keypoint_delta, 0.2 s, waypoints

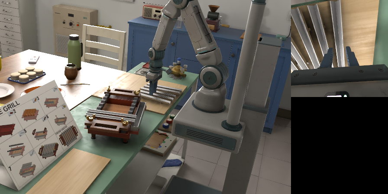R 96 737 1638, 0 100 0, -45 0 -89, 32. Base. Camera 802, 3 43 90, 100 -7 0

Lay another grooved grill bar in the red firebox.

R500528500501500504497500496 B500500500
